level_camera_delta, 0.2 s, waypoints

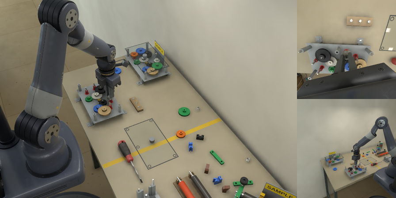R -175 1004 1067, 0 100 -1, 72 -1 -69, 14. Base. Camera 1907, 0 70 72, 100 1 0

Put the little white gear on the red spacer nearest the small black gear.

R500506500500500500486 B500500500
